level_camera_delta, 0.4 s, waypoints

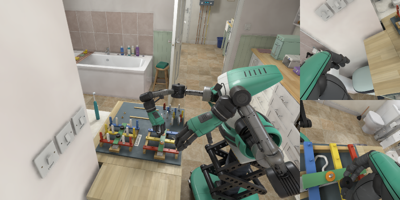R 56 738 821, 0 100 0, 60 0 -80, 20, tips 15 28 124, 24 63 126, 6 62 125, -10 43 56, -22 42 51. L 158 466 464, 0 100 0, 100 0 9, 96, tips 15 12 123, 21 -106 124, 4 -106 125, -13 -107 122, -28 -104 102. Base. Camera 831, 0 53 85, 100 -1 0

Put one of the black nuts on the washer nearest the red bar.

R514500447500460501486t502520493i498490497m500491496r500500500l501499500 L500500500500500500500 B500500500
